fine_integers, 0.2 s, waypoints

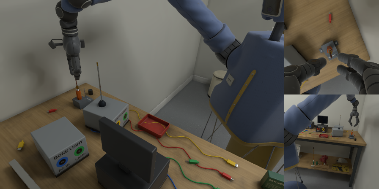R 911 -89 185, 6 -7 -100, 28 -96 8, 24, tips 0 -23 176, 15 23 178, -15 23 178. Base. Camera 715 667 552, -12 -83 -55, -99 13 3
91070,-8863,18521,30323,4412,696,2351,0,-2319,17639,1517,2264,17797,-1517,2300,17770,0,0,0

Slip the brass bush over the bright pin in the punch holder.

91126,-9056,15545,30331,4403,764,2419,0,-2388,17663,1517,2290,17820,-1517,2203,17769,0,0,0
